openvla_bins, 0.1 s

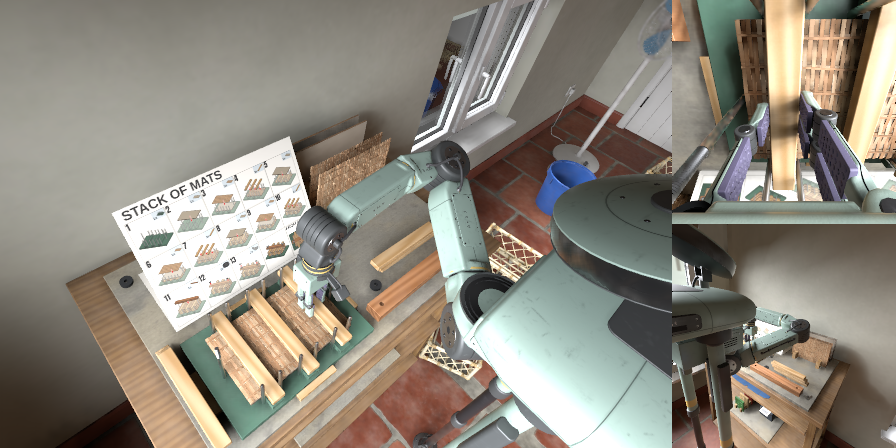R -50 171 903, -10 65 76, -74 45 -49, 29. Base. Camera 891, 11 -65 -76

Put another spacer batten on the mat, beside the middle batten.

128 130 130 128 128 128 0 128 128 128
